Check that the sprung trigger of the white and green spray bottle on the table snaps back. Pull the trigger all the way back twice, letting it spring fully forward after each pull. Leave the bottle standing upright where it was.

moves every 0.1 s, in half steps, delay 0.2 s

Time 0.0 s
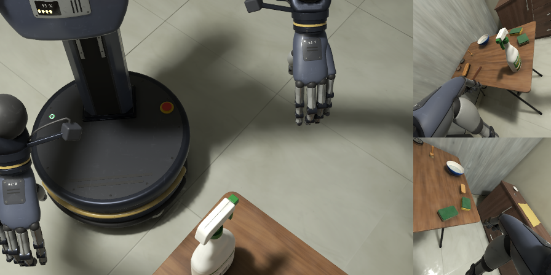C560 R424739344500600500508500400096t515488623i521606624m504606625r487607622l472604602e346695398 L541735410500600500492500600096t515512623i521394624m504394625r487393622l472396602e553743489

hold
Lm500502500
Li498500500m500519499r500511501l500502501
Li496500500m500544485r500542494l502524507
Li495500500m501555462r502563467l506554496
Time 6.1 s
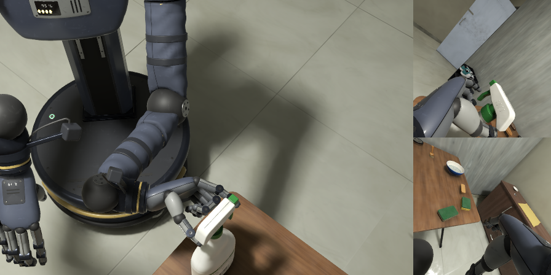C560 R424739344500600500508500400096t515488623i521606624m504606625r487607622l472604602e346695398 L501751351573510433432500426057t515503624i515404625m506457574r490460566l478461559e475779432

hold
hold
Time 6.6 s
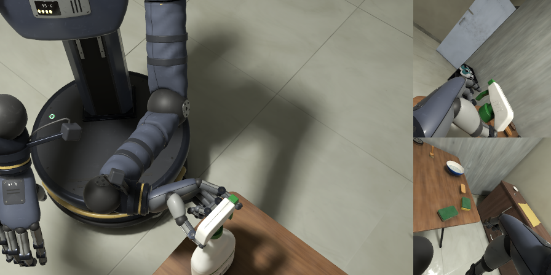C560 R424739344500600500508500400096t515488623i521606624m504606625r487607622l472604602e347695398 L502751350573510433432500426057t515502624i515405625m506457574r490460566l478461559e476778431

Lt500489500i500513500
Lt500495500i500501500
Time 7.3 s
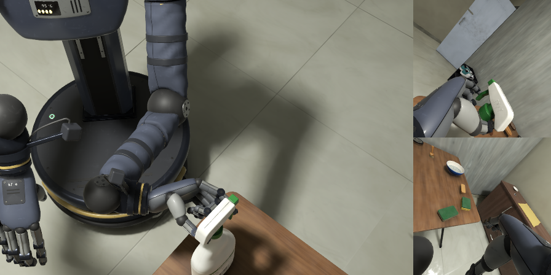C560 R424739344500600500508500400096t515488623i521606624m504606625r487607622l472604602e347695398 L502751350573510433432500426037t515490625i515419626m506456573r490460565l479461558e476778431

L497496499t500470493i504527493m500500497l501499498
Lm500500497r500500497l500500498
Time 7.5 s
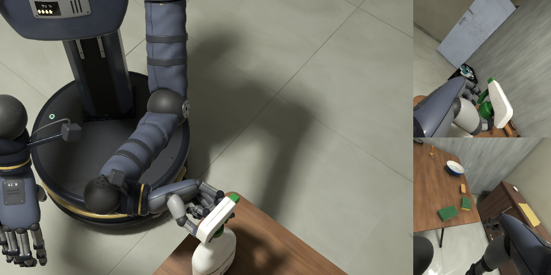C560 R424740343500600500508500400096t515488623i521606624m504606625r487607622l472604602e347695398 L502752350573510433432500426029t517485624i515425625m506456571r490460563l479461556e476778431

L497496499500500500500m500500497l500500498
Lm500500497r500499497l500500498
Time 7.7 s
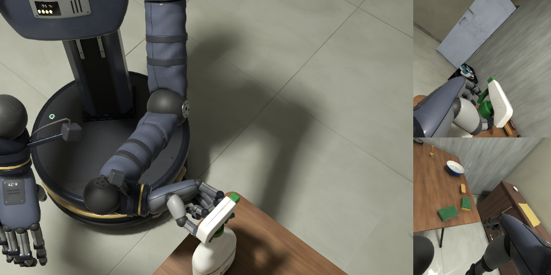C560 R424739344500600500508500400096t515488623i521606624m504606625r487607622l472604602e347695398 L502752350573510433432500426028t517484624i515425625m506456569r490460561l479460555e475778431

L497498499
Lt500472493m500500497r500499498l500499498
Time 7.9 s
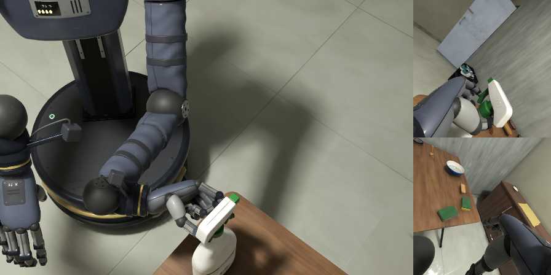C560 R424739343500600500508500400096t515488623i521606624m504606625r487607622l472604602e347695398 L501752349573510433432500426028t517484624i515425625m506456567r490460559l479460554e475778431

L497500499
L496502498
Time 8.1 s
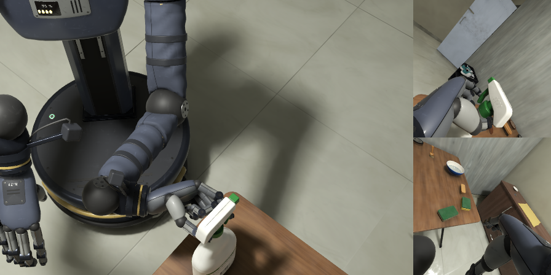C560 R424739344500600500508500400096t515488623i521606624m504606625r487607622l472604602e347695398 L501752349573510433432499426028t516484624i515425625m506456565r490459558l479460553e475778430

Li503528492m500499499r500499499l500499499
hold
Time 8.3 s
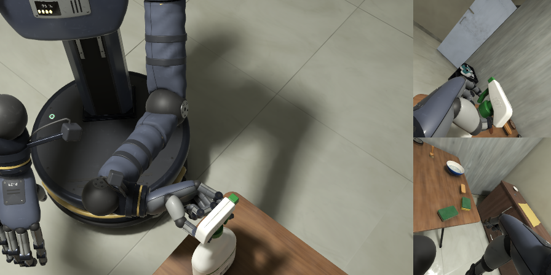C560 R424739344500600500508500400096t515488623i521606624m504606625r487607622l472604602e347695398 L501752349573510433432499426028t516484624i516425625m506456564r490459557l478459551e475778430

hold
Lt499473494r499498499
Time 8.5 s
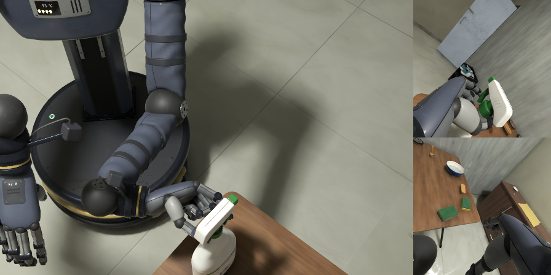C560 R424739344500600500508500400096t515488623i521606624m504606625r487607622l472604602e347695398 L501752349573510433432499426028t517483624i515424625m506456563r490459556l478459551e474777430

Lt499479496i503522495r499499500
L501500502t500493499i501508499r500500501
L502500503t500501500i500499500r501501500
L502500503t500502500i500498500
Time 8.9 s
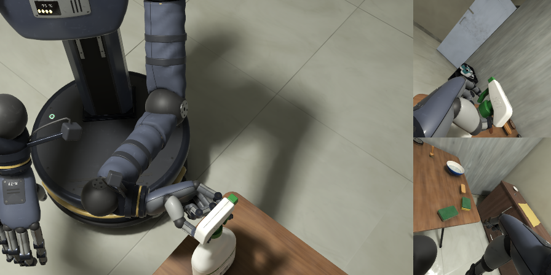C560 R424739344500600500508500400096t515488623i521606624m504606625r487607622l472604602e347695398 L501752349573510433432500426029t517484624i515424625m506455563r490457556l478458551e475778430

L502500503t500501500i500501500
L502498503t500501500i500502500
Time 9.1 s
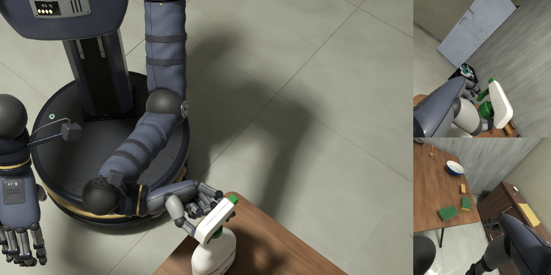C560 R424739344500600500508500400096t515488623i521606624m504606625r487607622l472604602e347695398 L501751350573510433432500426036t516488624i515418625m506455563r491458556l478458551e475778431

L504498502t500508500i500494500m500501505r499501502l501502502
Lt499510500i499491500m500502507r499501506l500502505
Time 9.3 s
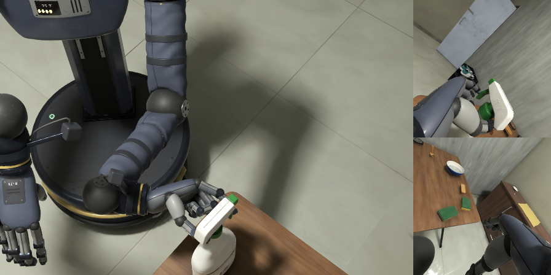C560 R424739344500600500508500400096t515488623i521606624m504606625r487607622l472604602e346695398 L501751350573510433432500426039t516490624i515416625m506455563r491458556l478458550e475778431

Lt499508500i500491500m500501509r500501505l500501504
Lt499502500i500498500m500500506l500501506
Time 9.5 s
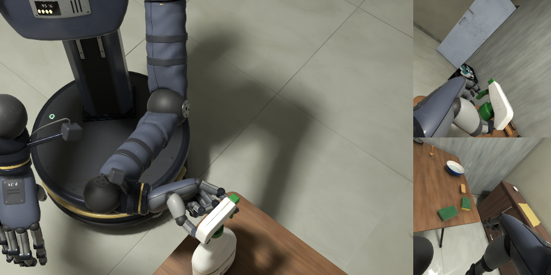C560 R424739344500600500508500400096t515488623i521606624m504606625r487607622l472604602e346695398 L502751350573510433432500427044t516493624i515412626m506456565r490459557l479460552e475778431

Lm500499504r500499504
Lt500496500i500503500m500499503r500500505l501500504
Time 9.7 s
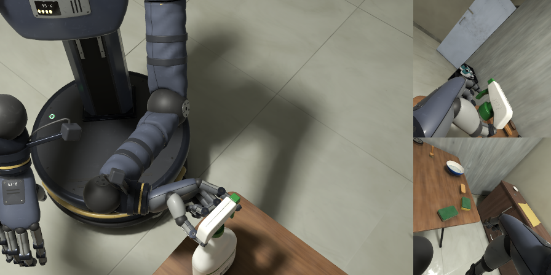C560 R424739344500600500508500400096t515488623i521606624m504606625r487607622l472604602e346695398 L502751350573510433432500427052t515499624i515407626m506457571r490459561l478460555e476778431

L499500503500502500500t500488500i500510500
L500500504500504500500t500488500i500511500m500500501
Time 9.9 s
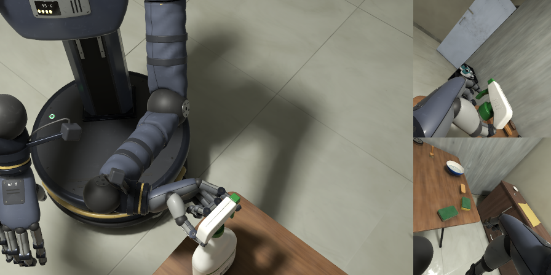C560 R424739344500600500508500400096t515488623i521606624m504606625r487607622l472604602e346695398 L502751350573510433432500427051t515498624i515408626m506457573r490459563l478461558e476778431

Lt500489500i500511500
L500500500t500501500i500499500
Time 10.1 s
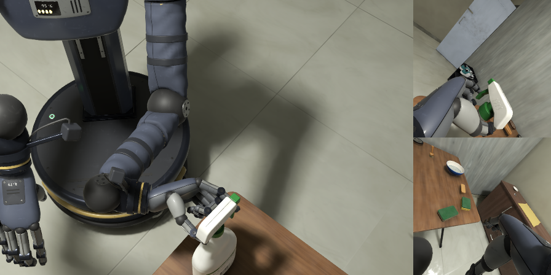C560 R424739344500600500508500400096t515488623i521606624m504606625r487607622l472604602e346695398 L502751350572510432431500427041t515491625i515414626m506456574r490459566l479461559e476778431

L496500498t501490499i501509499m500500498r500500499l500500499
L496500498t501479497i502521498m500500497r500500497l500500497
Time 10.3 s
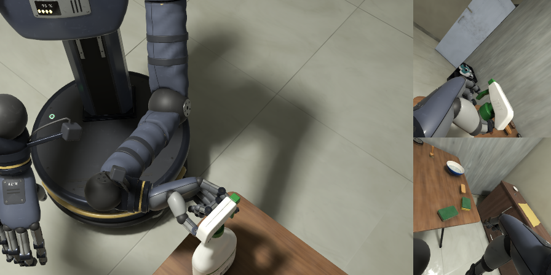C560 R424739344500600500508500400096t515488623i521606624m504606625r487607622l472604602e347695398 L502751351572510431431500428038t515489625i515415626m506456575r490459566l479461560e476779432

Lt502472495i503530495m500500497
L499502498t501474495m500500497r500500497l501500497
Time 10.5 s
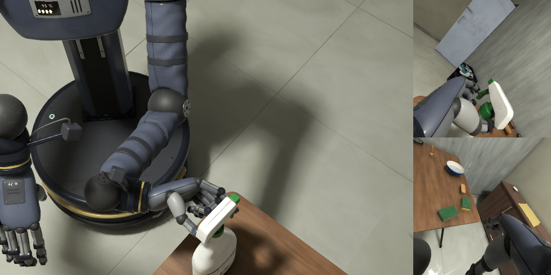C560 R424739344500600500508500400096t515488623i521606624m504606625r487607622l472604602e347695398 L502751350572510431431500428037t515488624i515415625m506456573r490459565l479461559e476779432

L497500499t501469493i503528494m500500497r499500497l501499498
L497500499t500470492i503527493m500500497l501499498
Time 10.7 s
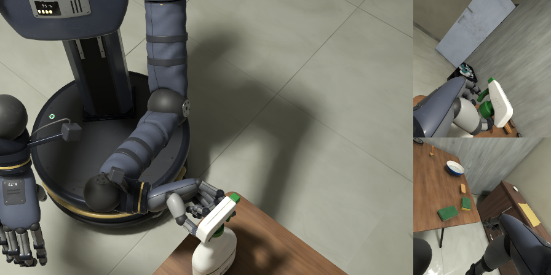C560 R424739344500600500508500400096t515488623i521606624m504606625r487607622l472604602e347695398 L501752350572511431431500428029t517483624i515423625m506456571r491459563l479460557e476779432

Lm500500497r500500497l500500498
Li504528493m500500497l500500498
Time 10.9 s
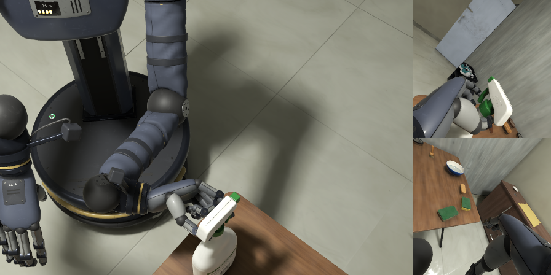C560 R424739344500600500508500400096t515488623i521606624m504606625r487607622l472604602e347695398 L501752350572510431431500428027t517482624i515423625m506456569r490459561l479460555e475779432

Lm500500497r500499497l500500498
hold
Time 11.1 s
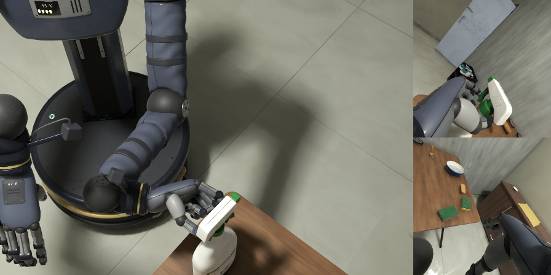C560 R424739344500600500508500400096t515488623i521606624m504606625r487607622l472604602e347695398 L501752350572510431431500428027t517481624i514423625m506456568r490460560l479460554e475779431

Lt499479495i503522495m500500498l500500499
L501498502t500493499i501507499m500500501r500501501
L502498503t500501500i500499500r500501501l500500501
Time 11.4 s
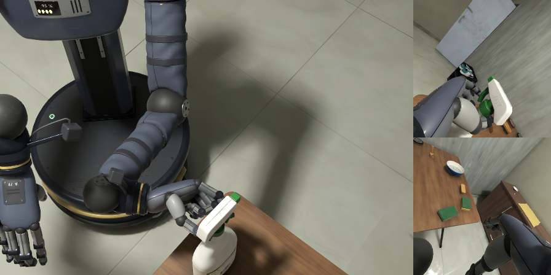C560 R424739344500600500508500400096t515488623i521606624m504606625r487607622l472604602e347695398 L501752350572510431431500428027t517481624i515423625m506456565r490459558l479460553e475779431

L503498505t500502500i500498500
L503500505t500501500i500501500
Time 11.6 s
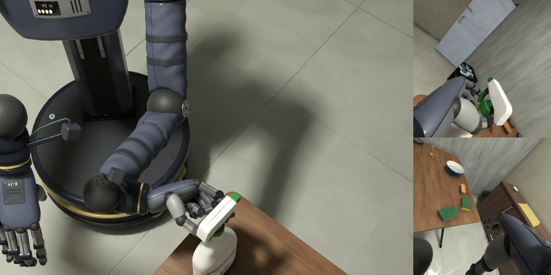C560 R424739344500600500508500400096t515488623i521606624m504606625r487607622l472604602e347695398 L501752350572510431431500428030t517483624i514420625m506456565r490459558l478460552e475779432

L502500503t501500500i500502500
L502500503t500509500i500495500m500500504r500500503l500500502
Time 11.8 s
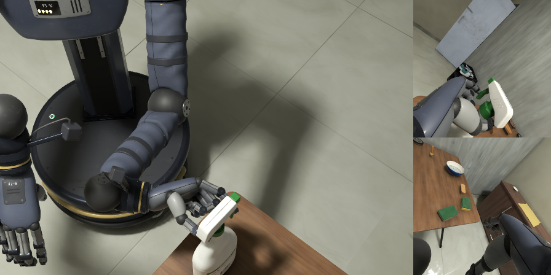C560 R424739344500600500508500400096t515488623i521606624m504606625r487607622l472604602e347695398 L502752351572510431431500428037t516487624i514414625m506456566r490460559l478460553e476779432

L500500504t499519499i500484500m500500506r500500504l500500503
L495500508t499520499i501482499m500500506r500501503l500500503
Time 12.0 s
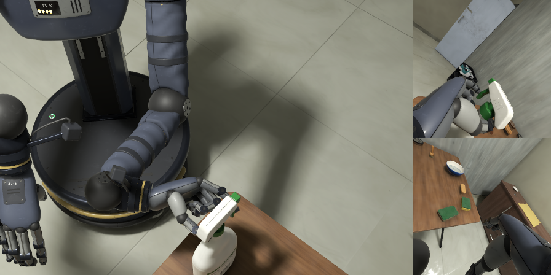C560 R424739344500600500508500400096t515488623i521606624m504606625r487607622l472604602e347695398 L502752351572510431431500428039t516489625i514414625m506456566r490460559l478460554e476779432

L480500520t499510499i501493499m500500504r500500502
L462502534t500501500i501502500r500500502l500500502
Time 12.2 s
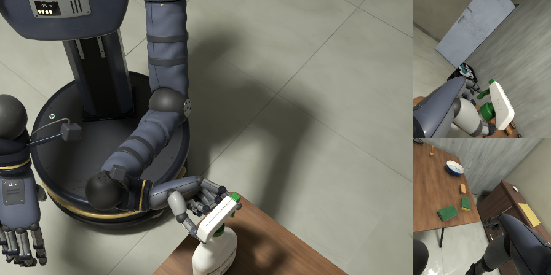C560 R424739344500600500508500400096t515488623i521606624m504606625r487607622l472604602e346695398 L502752351572510431431500428057t516501624i514402626m506456571r490460562l478460556e476780433

L443502553t500497501r500500502e491518523
L430502568i500501500r500500502e481522529
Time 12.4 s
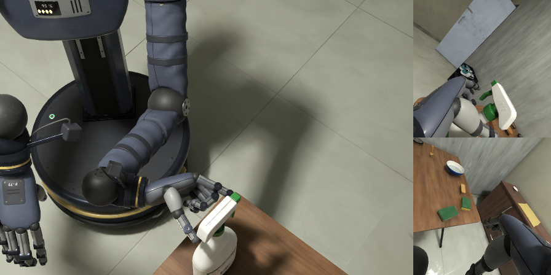C560 R424739344500600500508500400096t515488623i521606624m504606625r487607622l472604602e346695398 L499752354572510431431500428065t515508624i515399625m506456573r490460563l478460557e476780434

L426504573t500499500r500500502l501500501e451528543
L429504567l501501502e436526548
